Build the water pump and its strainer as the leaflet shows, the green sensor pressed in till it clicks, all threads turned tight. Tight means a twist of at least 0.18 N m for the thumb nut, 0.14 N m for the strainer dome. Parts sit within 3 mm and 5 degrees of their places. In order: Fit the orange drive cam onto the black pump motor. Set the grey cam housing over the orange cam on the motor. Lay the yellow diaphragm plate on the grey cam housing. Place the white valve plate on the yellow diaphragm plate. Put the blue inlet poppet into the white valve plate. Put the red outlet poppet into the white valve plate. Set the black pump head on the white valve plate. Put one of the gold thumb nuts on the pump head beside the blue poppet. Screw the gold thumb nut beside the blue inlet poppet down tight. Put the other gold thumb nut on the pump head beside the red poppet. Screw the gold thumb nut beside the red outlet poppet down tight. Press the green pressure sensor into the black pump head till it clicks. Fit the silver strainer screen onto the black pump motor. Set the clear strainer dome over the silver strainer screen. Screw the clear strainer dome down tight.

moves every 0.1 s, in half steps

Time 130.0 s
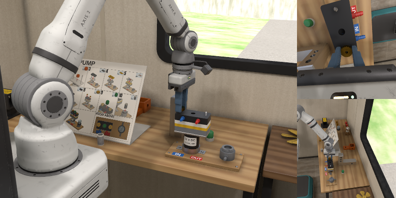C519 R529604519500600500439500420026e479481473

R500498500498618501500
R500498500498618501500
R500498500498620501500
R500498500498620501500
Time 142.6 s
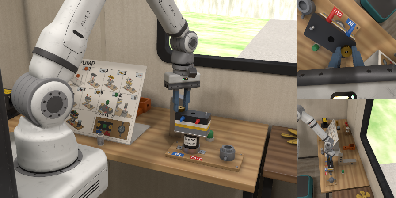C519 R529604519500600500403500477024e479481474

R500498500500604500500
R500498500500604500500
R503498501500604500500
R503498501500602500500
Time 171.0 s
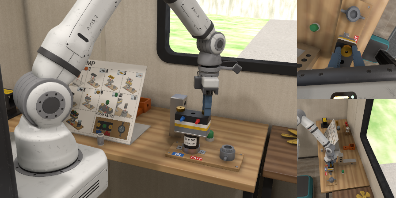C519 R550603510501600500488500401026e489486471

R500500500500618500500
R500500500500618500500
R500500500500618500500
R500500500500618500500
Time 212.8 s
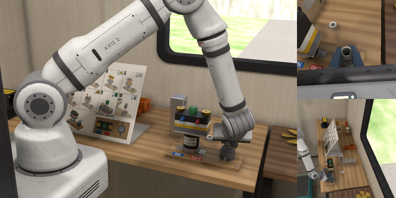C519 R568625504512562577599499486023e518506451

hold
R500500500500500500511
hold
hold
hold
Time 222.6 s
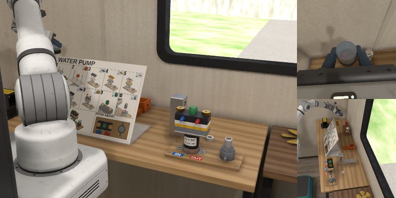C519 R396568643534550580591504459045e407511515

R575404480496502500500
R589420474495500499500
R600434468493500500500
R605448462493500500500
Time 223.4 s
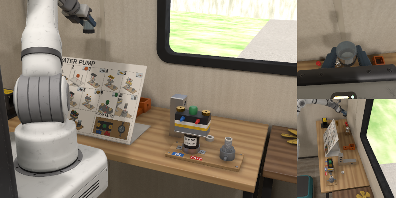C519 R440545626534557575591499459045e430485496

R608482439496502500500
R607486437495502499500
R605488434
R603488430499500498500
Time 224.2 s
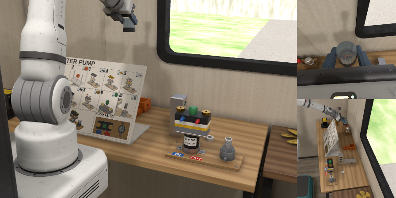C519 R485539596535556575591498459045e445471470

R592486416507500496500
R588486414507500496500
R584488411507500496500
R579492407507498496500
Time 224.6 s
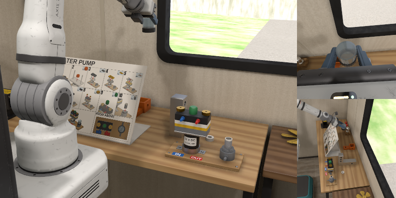C519 R504537576536551578591497460045e447468456

R574494406507498496500
R569496402507498496500
R566498401505500497500
R563502399505500497500
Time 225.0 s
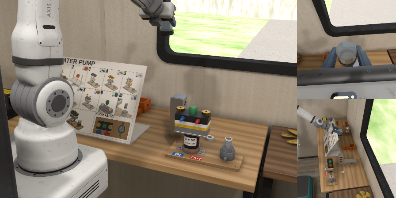C519 R520536555536546581592497461045e445466445

R561506397504500495500
R564508398504504495500
R565512399504506495500
R567520403503508493500
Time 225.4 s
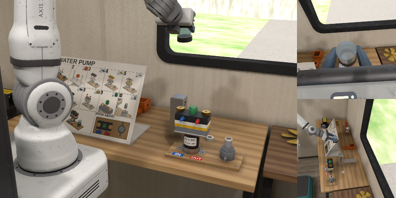C519 R533539532539542582591495459045e443466441

R568528405503510493500
R570542411501514495500
R568556416501514495500
R560574426499514498500
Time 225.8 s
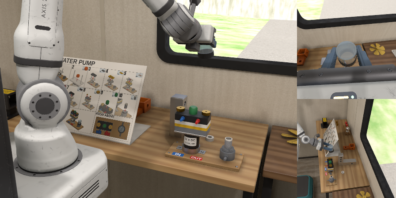C519 R548549513548539579587492451045e451467442

R552588436498514501500
R538602447499512505500
R527610456498510508500
R515614463495510510500
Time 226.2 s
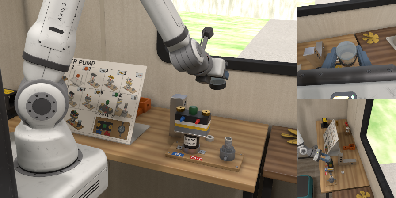C519 R556572501553542574583495444045e469471445

R504614467493508511500
R495606473494506509500
R491598477494506509500
R487586482495506510500
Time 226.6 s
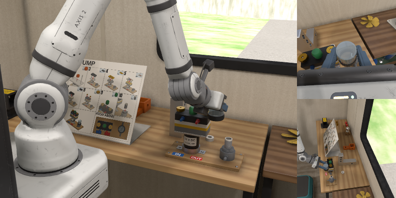C519 R555594496553549569580498440045e487479448

R486574485495504508500
R486562488496502505500
R488552491496502505500
R492540495498502504500
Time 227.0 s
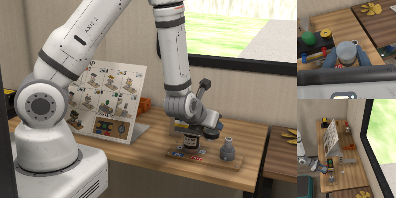C519 R552608494552553566579500438045e498486450

R493528497
R496514498498500501500
R499504498
hold
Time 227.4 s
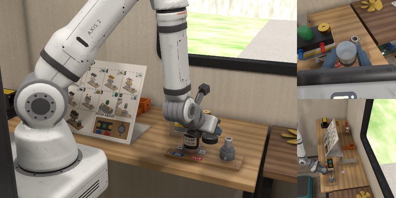C519 R552610493552554566579500438045e501488450

hold
R511500507
R524500513
R532502518
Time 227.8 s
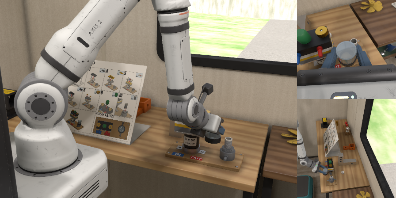C519 R555611495552554566579500438045e501489451

R535502519
R534500521
R534500521502500499500
R534502521
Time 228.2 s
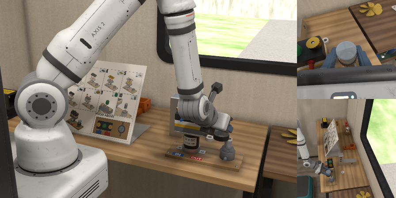C519 R563611500552554566579500438045e503491453

R534502521
R532506518
R525514515
R515522510
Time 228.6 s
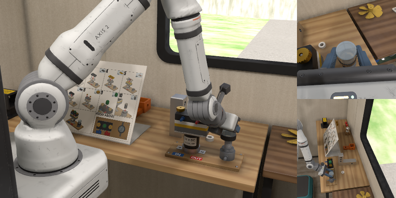C519 R569613504552554566579500438045e506494456

R505528504
R500528500
R499524498
R500518500
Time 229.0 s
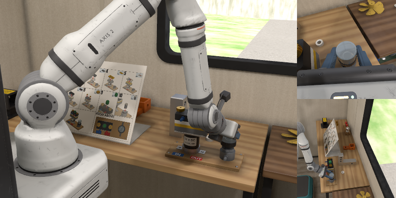C519 R569619504552554566579500438045e511499457

R500514500
R500510500
R500508500
R500508500
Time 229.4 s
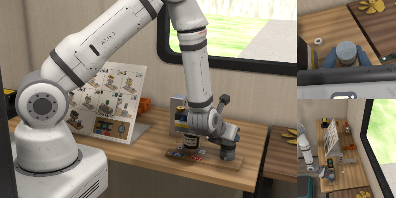C519 R569621504552553566579500438045e512501458

R499508498
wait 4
R500506500
R501504497
R498504497
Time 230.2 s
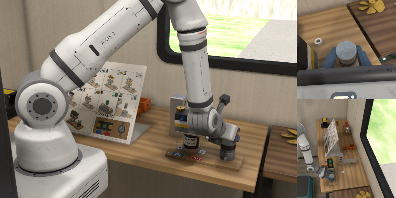C519 R569621504552553567579500438045e513501458

R497504499
hold
R500500500
hold
R500502500500500500500
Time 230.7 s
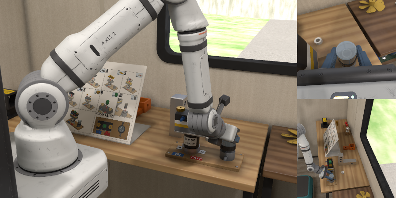C519 R569622504552554566579500438045e513501458

R500504500
R500504500
R500504500497500499500
R500506500
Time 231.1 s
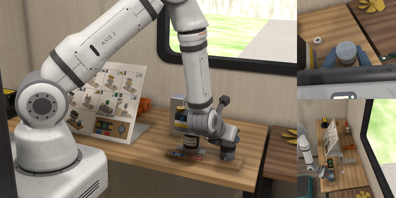C519 R569622504552554566579500438045e513501458

hold
R500504500498500501500
R500504500499500503500
hold
R500504500501500502500
hold
R501504502
R500504500
R501502497
R499504498
R498504501
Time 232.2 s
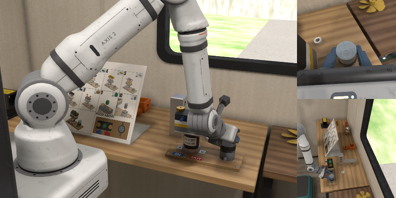C519 R569622504552554566579500438045e513501458

R497502499
hold
R497504502
R498504504
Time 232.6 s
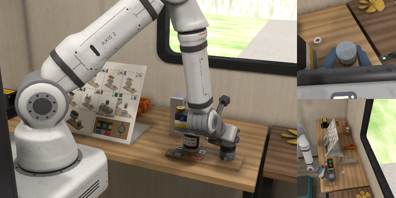C519 R569622504552554566579500438045e513501458

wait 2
R500504504
hold
R502504503
hold
R504504502
R504504500
hold
R503502498
R502504496
hold
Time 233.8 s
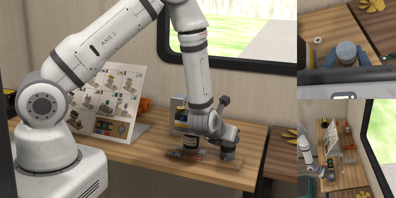C519 R569622504552554567579500439045e513502457

R500502496
hold
R497504495
hold
R493502497
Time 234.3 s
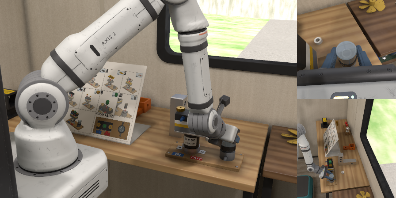C519 R569622504552554566579500438045e513501457

hold
R492504498
R499498498500500500500
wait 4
R499498498500500500512
hold
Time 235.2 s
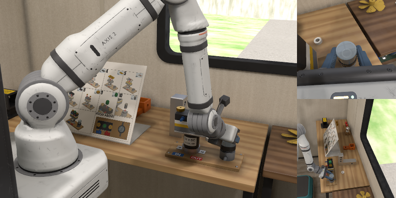C519 R569622504552554566579500438045e513501458

hold
hold
R500500500
hold
R496496498
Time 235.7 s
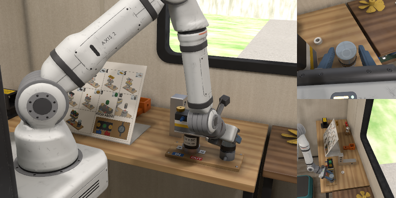C519 R569622504552554566579500438057e513501458

R490484487
R481468476500500500510
R471452464
R471434464
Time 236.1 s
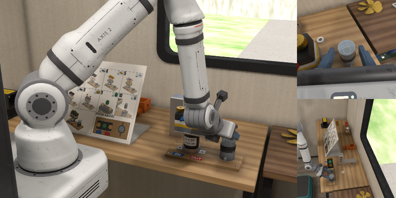C519 R565616499552554566578500438062e508495454

R479408477502498499500
R488390496501490497500
R489386516494476490500
R488398533486464481500
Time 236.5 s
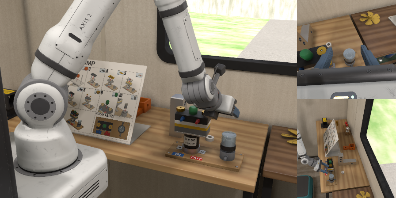C519 R562593497548553570583496445067e490480448

R485430544482454474500
R482460548481446469500
R480478545482444466500
R478488541482444466500
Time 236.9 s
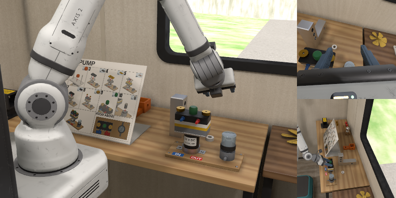C519 R558582507532554577594470482067e483477448

R473494537482442466500
R474498534485442467500
R477502528485444467500
R477504523485444467500
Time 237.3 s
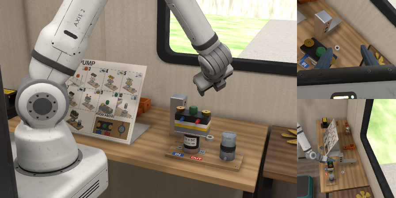C519 R552582514513559580581447526067e485478450

R478504518485444467500
R479504512486444466500
R482506509486444466500
R485506507487442468500
